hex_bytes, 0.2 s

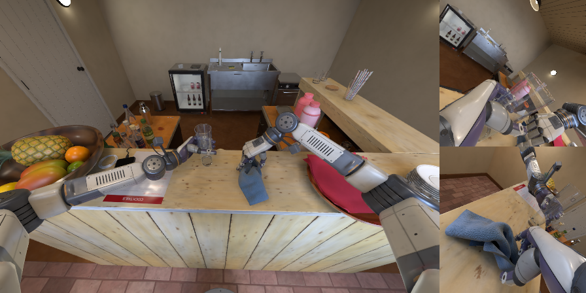R 128 466 393, 0 100 0, -99 0 -11, 51, tips 15 6 124, 15 100 126, 6 43 74, -10 40 66, -21 39 60. L -30 383 434, 100 7 6, 6 0 -100, 35, tips 15 -4 126, 21 -57 125, 4 -51 123, -13 -58 121, -28 -73 110. Base. Head 2 42. Camera 1584, 0 67 74, 100 0 0

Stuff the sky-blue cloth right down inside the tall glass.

8007FF80E80080080081C800824800800800800800800800800800800800800800800800800800800800CA7800800800800800800800800800800800800800800800800800800800800
